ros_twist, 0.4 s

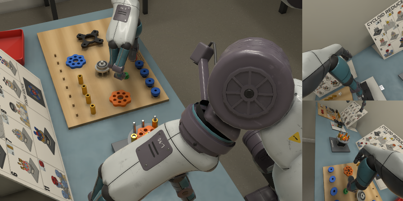R 597 -184 895, 2 4 -100, 64 76 4, 35, tips 22 20 140, 23 96 142, 9 54 93. L 734 276 1047, 0 0 -100, -100 0 0, 119, tips 22 14 152, 30 -130 154, 6 -130 154. Camera 824 529 1538, -27 -65 -72, -93 37 1

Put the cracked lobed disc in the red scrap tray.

right_twist: {linear: {x: 0.015, y: 0.110, z: 0.049}, angular: {x: -0.03, y: 0.02, z: -1.06}}
right_gripper: {position: 0.036}
right_thumb: {thumb_x: 0.003, thumb_y: 0.000, thumb_z: 0.000}
right_index: {index_x: 0.000, index_y: 0.000, index_z: 0.000}
right_middle: {middle_x: 0.000, middle_y: 0.000, middle_z: 0.000}
left_twist: {linear: {x: 0.000, y: 0.000, z: 0.000}, angular: {x: 0.00, y: 0.00, z: 0.00}}
left_gripper: {position: 0.119}
left_thumb: {thumb_x: 0.000, thumb_y: 0.000, thumb_z: 0.000}
left_index: {index_x: 0.000, index_y: 0.000, index_z: 0.000}
left_middle: {middle_x: 0.000, middle_y: 0.000, middle_z: 0.000}
